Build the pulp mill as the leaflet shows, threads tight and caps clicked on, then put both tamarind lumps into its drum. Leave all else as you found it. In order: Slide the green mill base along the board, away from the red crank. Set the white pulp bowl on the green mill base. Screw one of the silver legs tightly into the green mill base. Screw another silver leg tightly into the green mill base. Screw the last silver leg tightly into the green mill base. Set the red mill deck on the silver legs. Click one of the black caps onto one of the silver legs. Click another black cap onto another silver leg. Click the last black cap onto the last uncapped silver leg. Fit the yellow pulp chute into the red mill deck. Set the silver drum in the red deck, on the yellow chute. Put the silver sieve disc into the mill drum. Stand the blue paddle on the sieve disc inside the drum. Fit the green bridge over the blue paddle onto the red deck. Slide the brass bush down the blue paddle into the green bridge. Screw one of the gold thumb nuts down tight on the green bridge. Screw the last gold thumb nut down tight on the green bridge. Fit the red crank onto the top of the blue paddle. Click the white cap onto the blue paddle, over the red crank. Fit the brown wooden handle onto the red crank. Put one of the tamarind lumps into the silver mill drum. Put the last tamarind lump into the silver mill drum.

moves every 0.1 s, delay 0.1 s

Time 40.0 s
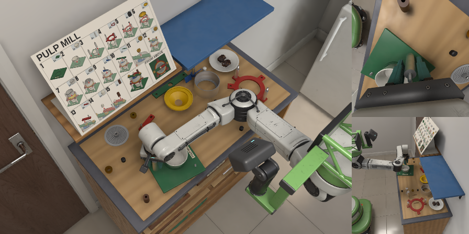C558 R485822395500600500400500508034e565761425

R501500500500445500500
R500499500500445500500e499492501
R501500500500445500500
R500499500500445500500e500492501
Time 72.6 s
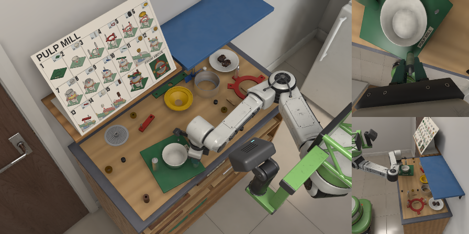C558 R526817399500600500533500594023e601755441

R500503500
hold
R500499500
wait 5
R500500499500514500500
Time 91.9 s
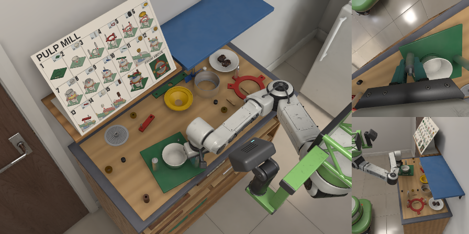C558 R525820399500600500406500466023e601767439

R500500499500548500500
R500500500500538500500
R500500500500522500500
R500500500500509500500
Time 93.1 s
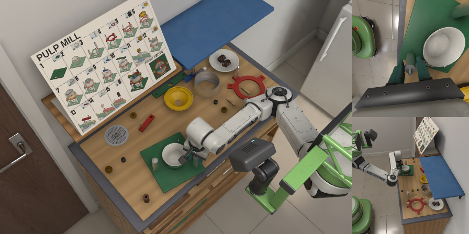C558 R525820399500600500413500550034e601773437

R500499499500498500500
R500499499500486500500e500494502
R500499500500471500500
R501500500500458500500
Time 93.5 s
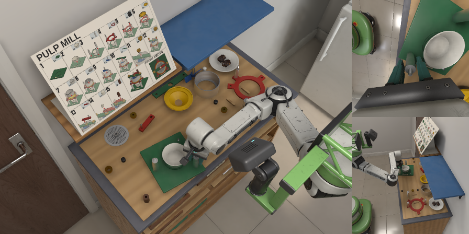C558 R525819399500600500407500537034e601772437

R500500500500450500500e501487504
R500499500500446500500
R500499500500445500500
R500500499500444500500e500487503
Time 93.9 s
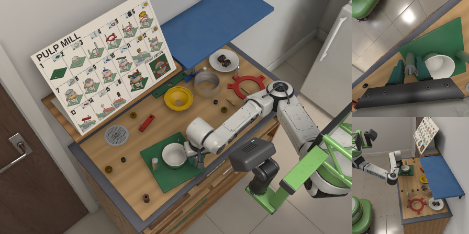C558 R525819399500600501406500467034e601767439

R500500500500444500500
R500499500500445500500
R501500500500445500500e500489502
R500500500500445500500
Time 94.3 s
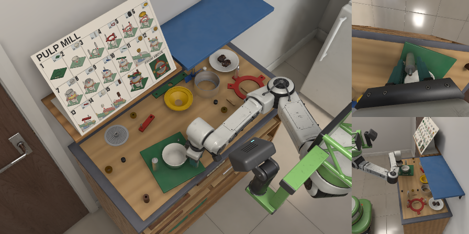C558 R525820399500600500458500409034e601762440

R500499500500445500500e499487502
R500499499500444500500
R501500500500444500500
R500500500500445500500e499489501
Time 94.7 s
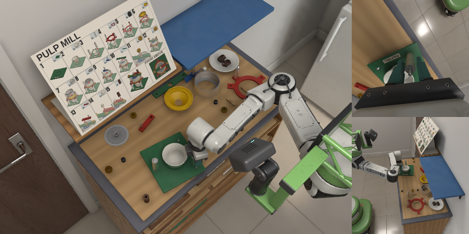C558 R526820399500600500537500407034e601757440

R500499500500445500500
R500499499500445500500
R500500500500445500500e497489500
R500500500500445500500
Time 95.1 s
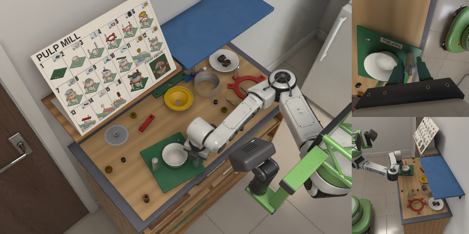C558 R526820399500600500592500461034e600753441

R500500500500444500500
R500499500500444500500
R500499500500446500500e498491500
R500500500500453500500
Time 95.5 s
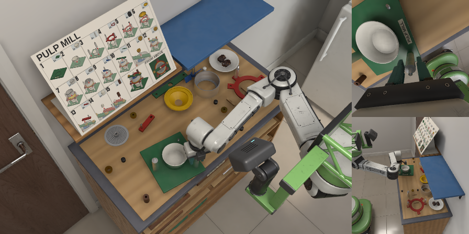C558 R525820399500600500592500539034e600749441

R500500500500462500500
R500500500500478500500
R501499500500492500500
hold
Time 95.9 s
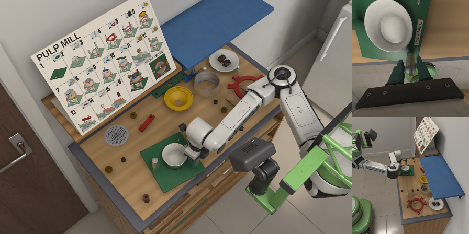C558 R525820399501600500566500575034e599747441

R500499500500500501466
hold
hold
hold
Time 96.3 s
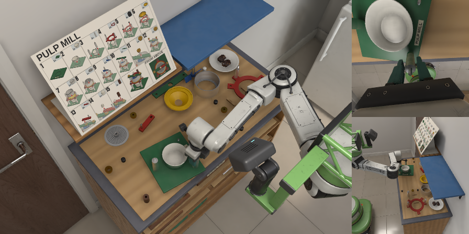C558 R525819399500600500565500576034e599747441

hold
hold
R500500500500502500500
R500500500500513500500e500500500
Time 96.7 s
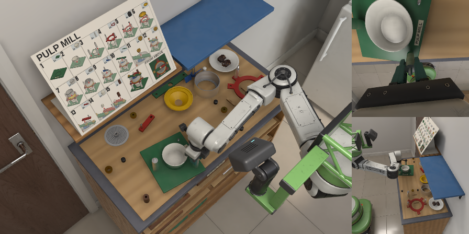C558 R525819399500600500566500575023e599747441

R500500500500526500500
R500500500500538500500
R500500500500545500500e501506500
R500500500500548500500
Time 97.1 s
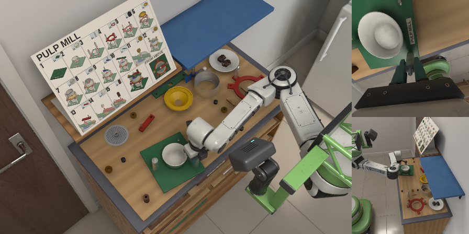C558 R525819399500600500591500542023e600748441

R500500500499549500500e502507500
R500500500499550500500
R500500500500550500500
R500500499500549500500e502509500
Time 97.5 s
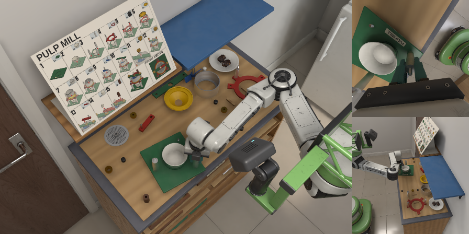C558 R525820399500600500596500473023e600751441

R500500500499549500500
R500500500499549500500e500507499
R500500500500548500500
R500500500500543500500
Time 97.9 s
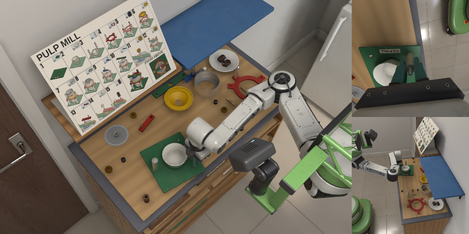C558 R525820399500600500563500422023e601755441

R500500500500536500500
R500500500500531500500
R500500500500529500500e502504500
R500500500500529500500
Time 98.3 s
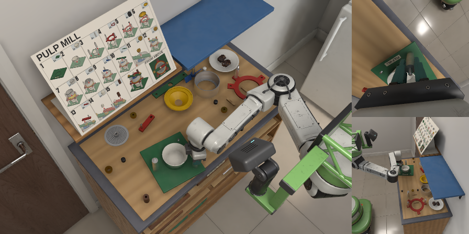C558 R525820399500600500508500400023e601758440

R500500500500529500500
R500500500500529500500
R500500500500527500500
R500500500500518500500e501502500
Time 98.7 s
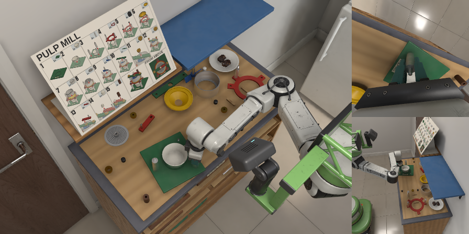C558 R525820399500600500469500405024e601760440

hold
hold
hold
R501500499500510500500
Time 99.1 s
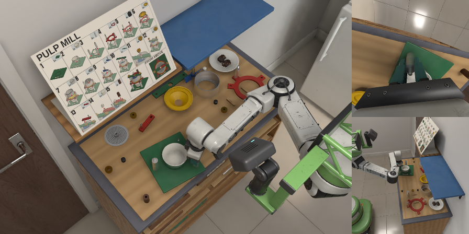C558 R525820399500600500460500409023e601761440

R501500499500519500500
R500501500500524500500
R500501500500525500500
R500501500500525500500e500505499
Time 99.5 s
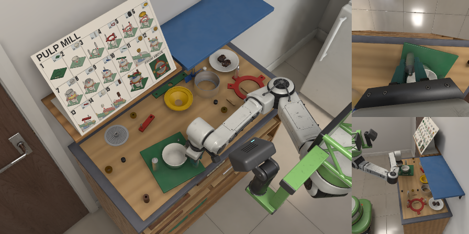C558 R525820399500600500439500421024e601763439

R500501500500523500500
R500500500500515500500
hold
hold
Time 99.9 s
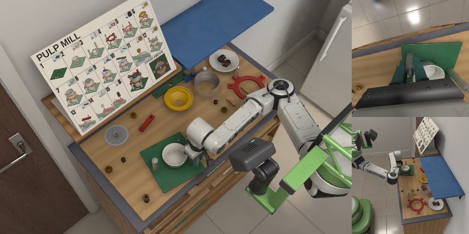C558 R525820399500600500422500438023e601764439

hold
R500500500500501500513
hold
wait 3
R500500500500501500500
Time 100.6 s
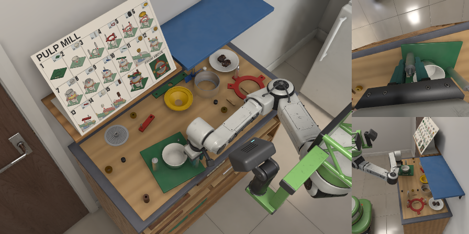C558 R525820399500600500421500439032e601764439

hold
hold
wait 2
R500495499
R500486499
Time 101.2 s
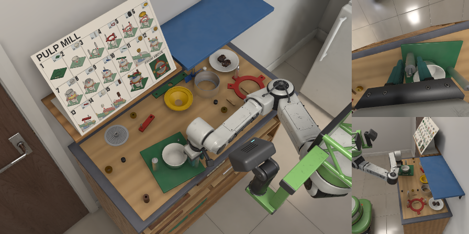C558 R525820399500600500420500440036e601764439

R500479500
R501477500e499483503
R501479500500499500500
R501481501500498500500
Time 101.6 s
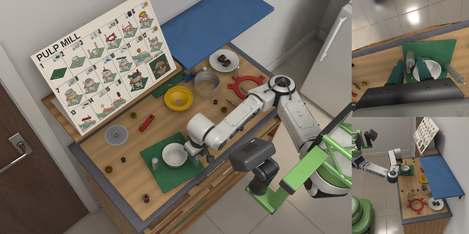C558 R526812399500600500420500440036e601760440

R502484504500494500503
R504487506500490500500
R508488509500484500500
R511486513500478500500
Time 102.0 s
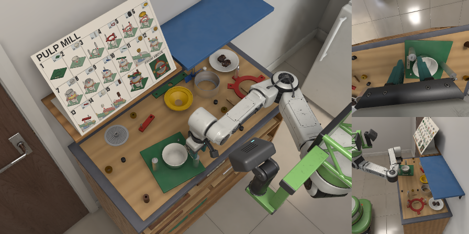C558 R526806400500600500426500433036e602755441

R514485518500474500500
R517486521500472500500
R521491526500471500500
R526497532500470500500e538498501
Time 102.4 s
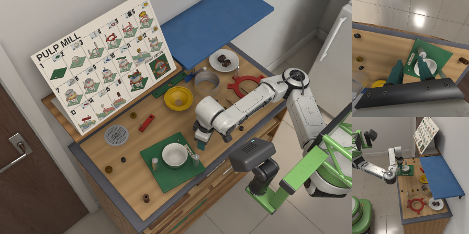C558 R533800408499600500458500409039e610752442

R531503539500470500500e545501499
R536507544500470500500e550503496
R539509547500470499500e549508493
R540510548501470499500e547506491
